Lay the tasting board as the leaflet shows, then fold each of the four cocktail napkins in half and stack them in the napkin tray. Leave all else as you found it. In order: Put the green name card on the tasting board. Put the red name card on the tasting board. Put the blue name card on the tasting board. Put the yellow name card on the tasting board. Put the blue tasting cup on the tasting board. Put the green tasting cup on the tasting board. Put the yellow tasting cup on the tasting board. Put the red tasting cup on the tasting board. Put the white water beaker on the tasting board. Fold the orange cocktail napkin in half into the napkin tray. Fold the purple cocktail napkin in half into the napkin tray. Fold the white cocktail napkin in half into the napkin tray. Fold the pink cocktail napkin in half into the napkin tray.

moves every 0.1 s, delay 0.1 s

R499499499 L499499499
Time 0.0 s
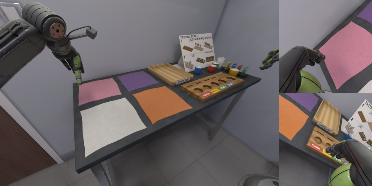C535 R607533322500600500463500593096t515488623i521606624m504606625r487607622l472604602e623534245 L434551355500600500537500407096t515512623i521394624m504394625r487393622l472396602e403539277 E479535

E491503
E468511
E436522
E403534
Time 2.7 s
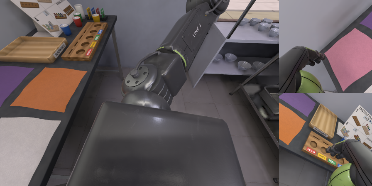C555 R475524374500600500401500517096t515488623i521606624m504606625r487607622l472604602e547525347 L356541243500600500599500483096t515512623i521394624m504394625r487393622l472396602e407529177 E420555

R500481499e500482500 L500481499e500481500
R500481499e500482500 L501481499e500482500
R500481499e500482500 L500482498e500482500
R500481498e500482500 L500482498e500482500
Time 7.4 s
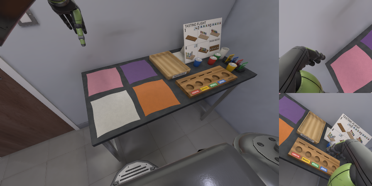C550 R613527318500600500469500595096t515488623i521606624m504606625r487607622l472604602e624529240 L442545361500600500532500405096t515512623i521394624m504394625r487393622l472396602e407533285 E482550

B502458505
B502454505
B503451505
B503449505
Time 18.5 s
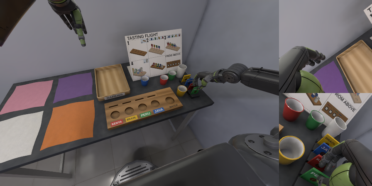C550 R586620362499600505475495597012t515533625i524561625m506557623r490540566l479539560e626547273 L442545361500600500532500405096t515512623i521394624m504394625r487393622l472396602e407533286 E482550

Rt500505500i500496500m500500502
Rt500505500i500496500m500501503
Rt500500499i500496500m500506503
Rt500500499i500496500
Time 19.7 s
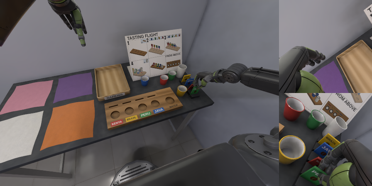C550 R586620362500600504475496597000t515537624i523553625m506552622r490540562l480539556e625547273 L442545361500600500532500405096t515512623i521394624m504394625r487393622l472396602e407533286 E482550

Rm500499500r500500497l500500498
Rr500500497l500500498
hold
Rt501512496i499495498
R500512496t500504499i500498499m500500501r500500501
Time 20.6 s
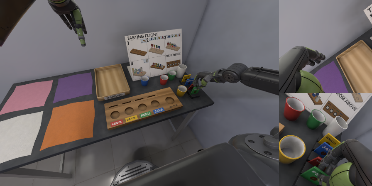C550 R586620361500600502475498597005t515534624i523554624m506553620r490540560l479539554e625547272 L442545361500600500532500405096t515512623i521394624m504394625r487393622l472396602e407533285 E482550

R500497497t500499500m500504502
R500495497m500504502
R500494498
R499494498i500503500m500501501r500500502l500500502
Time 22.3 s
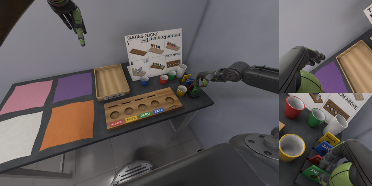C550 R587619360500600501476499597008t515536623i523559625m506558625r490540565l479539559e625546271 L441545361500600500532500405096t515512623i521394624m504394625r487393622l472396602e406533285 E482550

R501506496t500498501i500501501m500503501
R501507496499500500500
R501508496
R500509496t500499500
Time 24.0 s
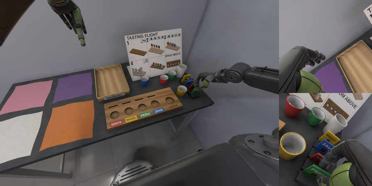C550 R587619358500600500476500597013t515533624i523561626m506563627r490540566l478539560e625545270 L442545361500600500532500405096t515512623i521394624m504394625r487393622l472396602e406533285 E482550

R499502496m500499499
R499502498m500498499
R499502499
R499502499m500499499
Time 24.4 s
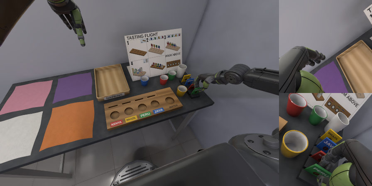C550 R587621357500600500476500597012t515533624i523561626m506561626r490540566l478539560e625545270 L441545361500600500532500405096t515512623i521394624m504394625r487393622l472396602e406533285 E482550

R500501499
R500501499
R499500498
hold
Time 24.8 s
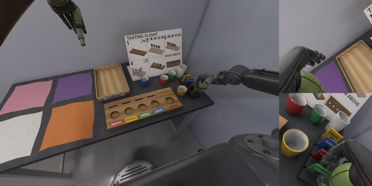C550 R587622357500600500476500597012t515533624i523561626m506560625r490540566l478539560e625545270 L441545361500600500532500405096t515512623i521394624m504394625r487393622l472396602e406533284 E482550

hold
hold
Rt500504500i500494500m500495500
hold
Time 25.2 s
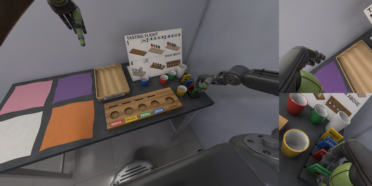C550 R587622357500600500476500597011t515534624i523559626m506559625r490540566l478539560e625545270 L441545361500600500532500405096t515512623i521394624m504394625r487393622l472396602e406533284 E482550

Rt500504500i500494499m500495500
Rt500504500i500494499m500495500
Rt500504500i500499500m500501500
R499499499t500503499i499497499m500498499
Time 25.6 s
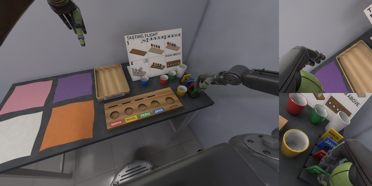C550 R587621357500600500476500597003t515538625i524555626m506556626r490540566l478539560e625545270 L441545361500600500532500405096t515512623i521394624m504394625r487393622l472396602e406533284 E482550

Rt501510496i498495497m499495497r500501498l501501498
Rt502515494i498491496m499492496r500500497
Rt502516494r500500497l501501497
R499498500i499491497m500492496r500500497
Rr500500497l501500498
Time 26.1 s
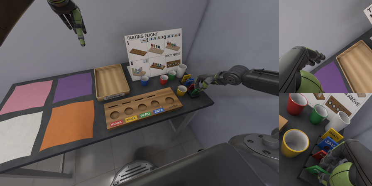C550 R587622358500600500476500597001t515539624i523554625m506555625r490540563l479540557e625545270 L441545361500600500532500405096t515512623i521394624m504394625r487393622l472396602e406533284 E482550

R499498500r500500497l500500498
R499498500m499493497r500500497l500500498
hold
Rr500501497l500501498
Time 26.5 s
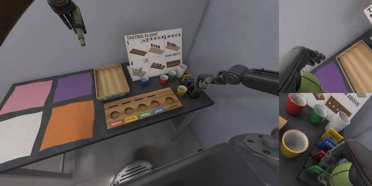C550 R587621358500600500476500597000t515539624i524554625m506554625r490540559l479540554e625545271 L441545361500600500532500405096t515512623i521394624m504394625r487393622l472396602e406533284 E482550

R499499499
hold
Rr500501499l500501498
hold
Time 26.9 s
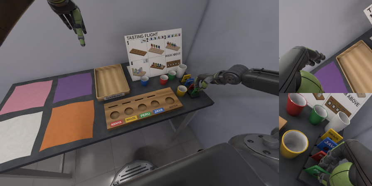C550 R587622358500600500476500597000t515539624i524554625m506554625r490541557l478541552e625545271 L441545361500600500532500405096t515512623i521394624m504394625r487393622l472396602e406533284 E482550

R499496499
R499492499r499501499
R499487499
R499483498
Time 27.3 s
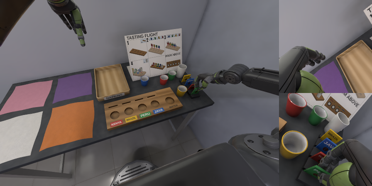C550 R587620358500600500476500597000t515539624i524554625m506554625r490542556l478542551e625545270 L441545361500600500532500405096t515512623i521394624m504394625r487393622l472396602e406533284 E482550

R500481497
R500480497
R499480497
R499480497500499500500
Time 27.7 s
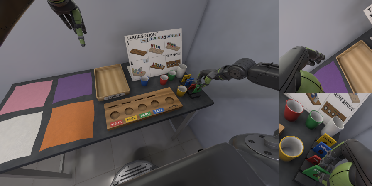C550 R587612358500600500476500597000t515539624i524554625m506554625r490542556l478542551e626543268 L441545361500600500532500405096t515512623i521394624m504394625r487393622l472396602e406533285 E482550

R499480498
R498480499500499500500
R497482499e501503498
R498484498500499500500
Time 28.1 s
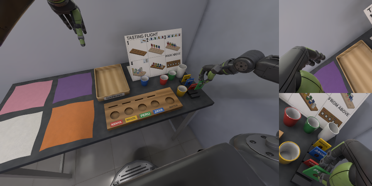C550 R586604358500600500475500597000t515539624i524554625m506554625r490542556l478542551e626542266 L441545361500600500532500405096t515512623i521394624m504394625r487393622l472396602e406533285 E482550

R498487498
R499490499
R499494499
R499496499
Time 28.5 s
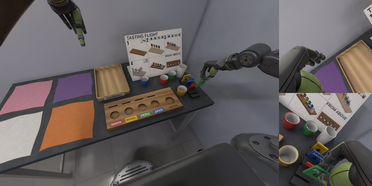C550 R586599358500600500474500597000t515539624i524554625m506554625r490542556l478542551e626542266 L441545361500600500532500405096t515512623i521394624m504394625r487393622l472396602e406533285 E482550

hold
hold
hold
R490500498
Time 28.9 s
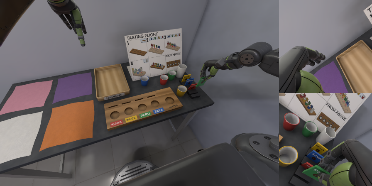C550 R586599358500600500474500597000t515539624i524554625m506554625r490542556l478542551e626542266 L441545361500600500532500405096t515512623i521394624m504394625r487393622l472396602e406533285 E482550

R479500497500499500500
R470501495
R464502494
R460502494500499500500
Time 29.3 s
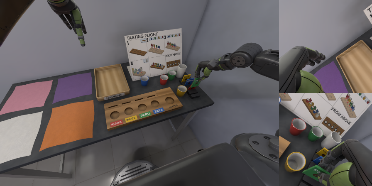C550 R574600356500600500473500596000t515539624i524554625m506554625r490542556l478542551e625545270 L441545361500600500532500405096t515512623i521394624m504394625r487393622l472396602e406533285 E482550

R460502495
R459502494
R460502494501499500500
R461501494
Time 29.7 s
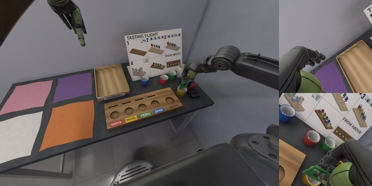C550 R556601354500600500472500596000t515539624i524554625m506554625r490542556l478542551e622552280 L442545361500600500532500405096t515512623i521394624m504394625r487393622l472396602e406533284 E482550

R460501494500499500500
R460502494
R460502494e480518531
R460502494500499500500
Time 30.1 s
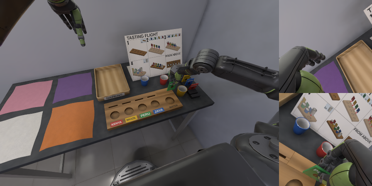C550 R539602352500600500471500596000t515539624i524554625m506554625r490542556l478542551e615561294 L442545361500600500532500405096t515512623i521394624m504394625r487393622l472396602e406533284 E482550

R461502495
R466502495
R471501495500499500500
R478500495
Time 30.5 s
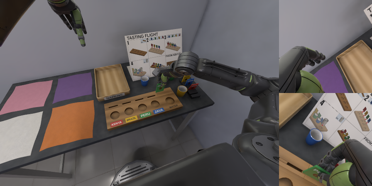C550 R524604350501600500469500595000t515539624i524554625m506554625r490542556l478542551e605568305 L442545361500600500532500405096t515512623i521394624m504394625r487393622l472396602e407533284 E482550

R485499497
R492499498
hold
R499499498
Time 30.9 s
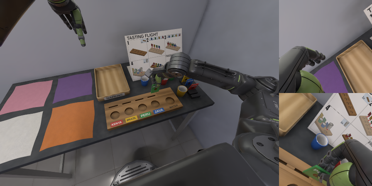C550 R520604349501600500469500595000t515539624i524554625m506554625r490542556l478542551e601570308 L442545361500600500532500405096t515512623i521394624m504394625r487393622l472396602e406533284 E482550

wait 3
R499499499
Ri497491496r500501500
hold
hold
R492502498
R484505497
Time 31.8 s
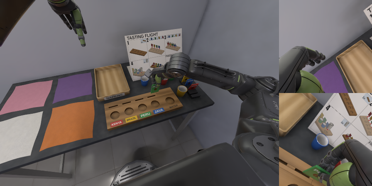C550 R519605349500600500469500595000t515539624i523554625m506554625r490543556l478542551e600570308 L442545361500600500532500405096t515512623i521394624m504394625r487393622l472396602e406533284 E482550

R476507497
R471508496
R469509495e473509516
R470509496
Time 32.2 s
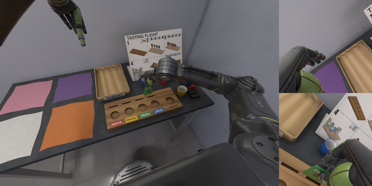C550 R507609348501600500469501595000t515539624i523554625m506554625r490543556l478542551e590575315 L442545361500600500532500405096t515512623i521394624m504394625r487393622l472396602e407533284 E482550

R473507496
R477506496
R482505497
R488503498
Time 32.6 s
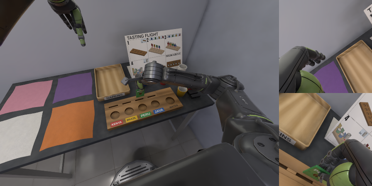C550 R497612347501600500469500595000t515539624i523554625m506554625r490543556l478542551e580578319 L442545361500600500532500405096t515512623i521394624m504394625r487393622l472396602e407533284 E482550

R494500498
hold
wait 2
R500499499
hold
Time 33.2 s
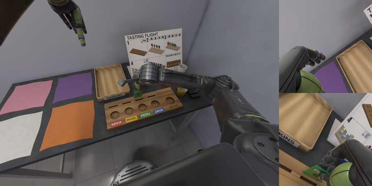C550 R496612347501600500469500595000t515539624i523554625m506554625r490543556l478542551e579579319 L442545361500600500532500405096t515512623i521394624m504394625r487393622l472396602e407533284 E482550

R501499499
hold
R500499499
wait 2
R501500497
R502502495
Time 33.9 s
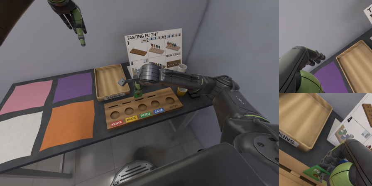C550 R496613347501600500469500595000t515539624i523554625m506554625r490543556l478542551e580579319 L442545361500600500532500405096t515512623i521394624m504394625r487393622l472396602e407533284 E482550

R503503494
R503502494
R502501495
hold
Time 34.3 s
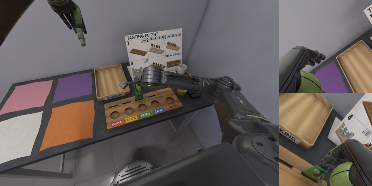C550 R497614345501600500469500595000t515539624i523554625m506554625r490543556l478542551e581580318 L442545361500600500532500405096t515512623i521394624m504394625r487393622l472396602e407533284 E482550

hold
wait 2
R500500499
R500501500t502516494i498492497
R500502500
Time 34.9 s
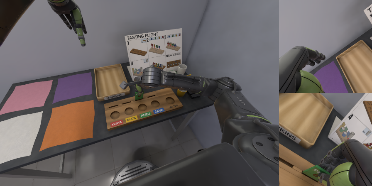C550 R497614345501600500469500595000t515539624i523554625m506554625r490543556l478542551e581580318 L442545361500600500532500405096t515512623i521394624m504394625r487393622l472396602e407533284 E482550

R499502499
R499502499
R500502499
R500501498
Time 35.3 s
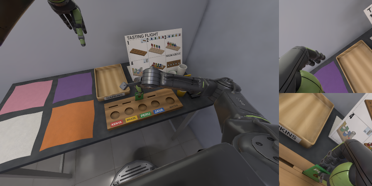C550 R497616345501600500469500595000t515539624i523554625m506554625r490543556l478542551e581580317 L442545361500600500532500405096t515512623i521394624m504394625r487393622l472396602e407533284 E482550

R500500498
R499500499
hold
hold
